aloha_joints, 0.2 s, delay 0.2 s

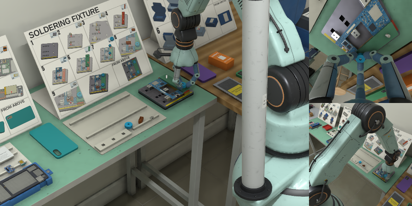R joints 13 35 108 4 30 58, 446 -106 845, -1 1 -100, 28 -96 -1, 18, tips 0 -17 146, 15 8 145, -15 8 146. Torso joints 280. Base. Camera -574 972 1841, 59 -55 -59, -68 -74 1
[0.223, 0.608, 1.885, 0.065, 0.528, 1.014, 0.13, 0.000, -0.017, 0.146, 0.015, 0.008, 0.145, -0.015, 0.008, 0.146, 0.280, 0.000, 0.000, 0.000]

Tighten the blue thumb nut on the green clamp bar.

[0.223, 0.606, 1.885, 0.065, 0.530, 1.044, 0.02, 0.000, 0.001, 0.137, -0.009, -0.001, 0.131, 0.005, -0.009, 0.132, 0.280, 0.000, 0.000, 0.000]
